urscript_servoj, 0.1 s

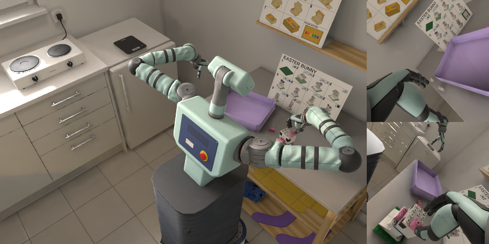R joints 95 86 -81 124 126 -49 -11, 439 -159 164, 2 3 -100, 26 96 3, 34, tips 13 17 104, 18 63 105, 4 63 105. L joints 109 134 -95 132 114 -60 27, 382 419 213, 0 0 -100, -98 18 0, 72, tips 13 3 104, 17 -81 105, 3 -82 106. Torso joints 177. Base. Camera -619 -704 1298, 42 58 -70, 78 -63 -5
servoj([1.6654, 1.4976, -1.4191, 2.1689, 2.1974, -0.8605, -0.1922]) # right
rq_move(148) # right
set_thumb([0.013, 0.017, 0.104]) # right
set_index([0.018, 0.063, 0.105]) # right
set_middle([0.004, 0.063, 0.105]) # right
servoj([1.9038, 2.3343, -1.6602, 2.2954, 1.9899, -1.0499, 0.4759]) # left
rq_move(27) # left
set_thumb([0.013, 0.003, 0.104]) # left
set_index([0.017, -0.081, 0.105]) # left
set_middle([0.003, -0.082, 0.106]) # left
set_torso([0.177])
set_base([0.000, 0.000, 0.0000])

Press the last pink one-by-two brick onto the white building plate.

servoj([1.7040, 1.4379, -1.4411, 2.1577, 2.1176, -0.8530, -0.0554]) # right
rq_move(133) # right
set_thumb([0.013, 0.014, 0.104]) # right
set_index([0.018, 0.065, 0.105]) # right
set_middle([0.004, 0.065, 0.105]) # right
servoj([1.9032, 2.3325, -1.6628, 2.2934, 1.9884, -1.0476, 0.4744]) # left
set_index([0.018, -0.082, 0.106]) # left
set_middle([0.004, -0.081, 0.106]) # left
